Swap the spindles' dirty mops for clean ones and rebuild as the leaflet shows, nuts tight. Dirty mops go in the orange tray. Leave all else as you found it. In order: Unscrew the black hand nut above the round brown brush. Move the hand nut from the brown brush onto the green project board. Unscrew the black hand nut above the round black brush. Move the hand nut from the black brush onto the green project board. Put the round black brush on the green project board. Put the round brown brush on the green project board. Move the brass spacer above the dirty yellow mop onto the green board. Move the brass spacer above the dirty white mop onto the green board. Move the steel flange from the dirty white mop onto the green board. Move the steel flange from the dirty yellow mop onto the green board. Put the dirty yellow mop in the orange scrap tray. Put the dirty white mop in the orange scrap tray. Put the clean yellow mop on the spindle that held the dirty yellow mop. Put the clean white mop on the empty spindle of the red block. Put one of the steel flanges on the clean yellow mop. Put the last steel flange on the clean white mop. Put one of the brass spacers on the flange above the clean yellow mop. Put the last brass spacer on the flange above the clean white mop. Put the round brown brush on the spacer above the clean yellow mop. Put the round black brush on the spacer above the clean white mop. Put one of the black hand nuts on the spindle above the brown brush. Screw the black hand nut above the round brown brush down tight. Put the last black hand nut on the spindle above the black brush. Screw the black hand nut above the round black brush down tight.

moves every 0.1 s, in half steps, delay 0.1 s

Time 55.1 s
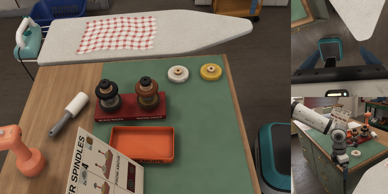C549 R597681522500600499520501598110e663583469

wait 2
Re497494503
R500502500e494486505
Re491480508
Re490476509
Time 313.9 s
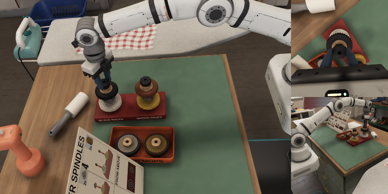C549 R443683425501600499554500584036e535614428

R499500501501618501500
R499500501501618501500
R500500500501618501500
R500500500501616501500
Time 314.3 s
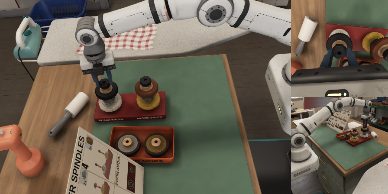C549 R443683425500600499600500505036e535613428

R500500500501616501500
R500500500501618501500
R500500500500618500500
R500500500500610500500
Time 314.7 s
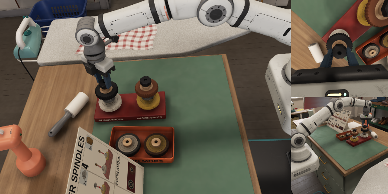C549 R443684425500600499570499428036e535613427

R500500500500570500500
hold
R500498500500504500500
hold
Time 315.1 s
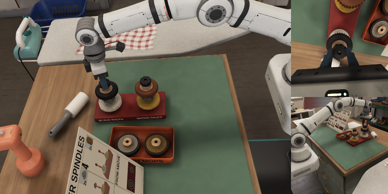C549 R443684425500600499525499403036e535613427

R500498500500500500511
hold
hold
R503500500
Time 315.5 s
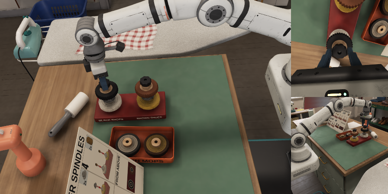C549 R443683425500600499525499403047e535613427

R503500500500492500500
R500500500500454500500
R500500500501410499500
R500500500501386499500
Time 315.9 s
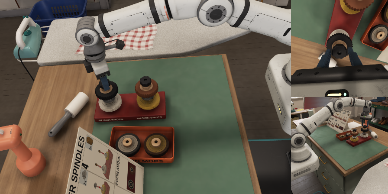C549 R443683425500600500545500411047e535613427

R501500499500382500500
R500498500500382500500
R501498501500382500500
R500500500500380500500
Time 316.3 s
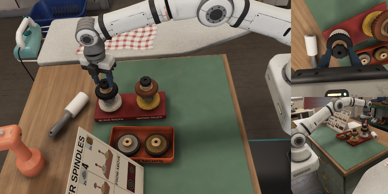C549 R443683425500600500597500475047e535613427

R500500500500380500500
R500500500501382499500
R500500500501382499500
R501500499501382499500
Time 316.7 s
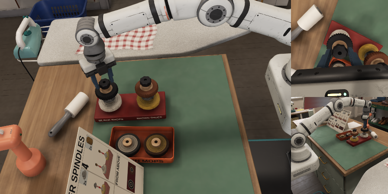C549 R443684425500600500582500557047e535613427

R501498501500382500500
R501498501500382500500
R501500501501382499500
R500500500501382499500
